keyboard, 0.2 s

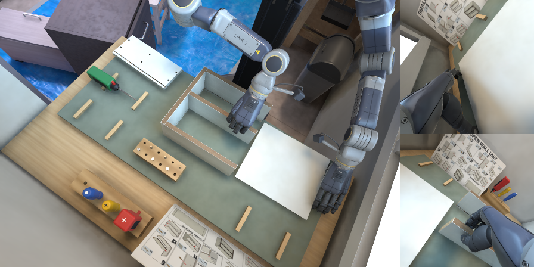R 196 707 298, 0 100 0, -53 0 -85, 10, tips 15 35 124, 20 60 125, 4 60 125, -13 60 122, -28 60 109. L 499 811 110, 22 97 -13, 49 1 87, 96, tips 15 36 106, 21 -130 107, 4 -131 109, -13 -131 105, -31 -125 83. Base. Camera 840, 7 93 35, 100 -7 0

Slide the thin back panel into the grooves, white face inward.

R> r1 x10 L> a3 r1 w2 index 1 0 1
